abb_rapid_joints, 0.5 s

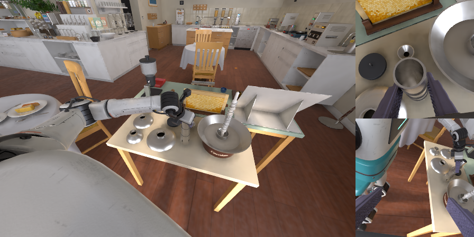R joints -8 81 50 123 -35 95 -55, 259 -244 438, 2 74 -67, 96 17 22, 128. L joints 56 55 -63 114 -136 77 58, 546 263 156, 54 2 -84, 4 -100 0, 44. Torso joints 386. Base. Head 34 42. Camera 139 47 602, 62 41 -67, 56 -83 0
T_ROB_R: MoveAbsJ [-7.7,81.0,50.2,123.4,-35.5,95.4,-55.3], vmax, fine, tool0;
T_ROB_R: g_MoveTo 128.0;
T_ROB_L: MoveAbsJ [55.6,55.3,-63.0,114.5,-135.7,77.4,57.9], vmax, fine, tool0;
T_ROB_L: g_MoveTo 43.7;
Set_torso [385.7];
Set_base [0.0,0.0,0.0];
Set_head [33.8,41.9];

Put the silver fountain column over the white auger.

T_ROB_R: MoveAbsJ [-7.7,80.6,50.3,123.6,-35.7,95.5,-55.3], vmax, fine, tool0;
T_ROB_L: MoveAbsJ [59.1,56.2,-63.2,115.5,-132.6,79.0,57.3], vmax, fine, tool0;
T_ROB_L: g_MoveTo 33.5;
Set_torso [387.3];
Set_head [33.7,41.9];
